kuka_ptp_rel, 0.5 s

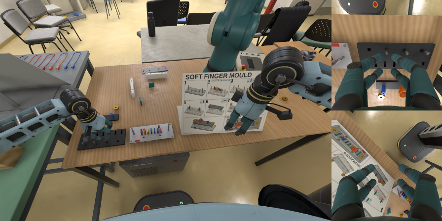R joints 77 85 -66 137 -83 98 97, 328 -283 210, 0 0 -100, -72 69 0, 48, tips 19 -32 131, 19 32 131, -19 32 131, -19 -32 131. L joints 62 59 -76 112 -106 86 142, 430 237 67, 0 -1 -100, -1 100 -1, 17, tips 19 17 132, 19 -16 131, -19 -16 131, -19 17 131. Torso joints 649. Base. Camera 127 -10 591, 60 -8 -79, -13 -99 0

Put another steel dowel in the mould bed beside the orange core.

R: GRIP(48.2)
L: PTP_REL {A1 -0.18, A2 -0.18, A3 -0.16, A4 -0.03, A5 -0.33, A6 -0.14, A7 0.19}
L: GRIP(17.4)
